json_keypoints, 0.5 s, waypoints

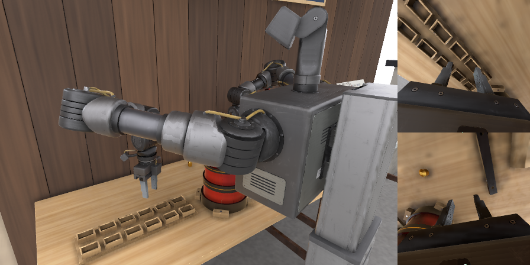R 446 -241 114, 0 0 -100, -19 -98 0, 46. L 465 245 114, 0 0 -100, 41 -91 0, 50. Base. Camera -227 657 631, 68 -65 -35, -69 -72 0
{"right": {"points": [445.8, -240.6, 234.2, 451.9, -208.8, 114.1, 439.5, -273.5, 114.4]}, "left": {"points": [465.4, 245.5, 233.5, 479.6, 213.3, 113.6, 450.7, 277.1, 113.5]}, "base": [0.0, 0.0, 0.000]}

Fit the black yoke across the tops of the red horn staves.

{"right": {"points": [484.7, -335.8, 173.5, 485.5, -302.5, 53.6, 482.4, -368.4, 53.4]}, "left": {"points": [466.0, 245.3, 233.1, 480.2, 213.2, 113.1, 451.3, 276.9, 113.0]}, "base": [0.1, 0.0, 0.000]}
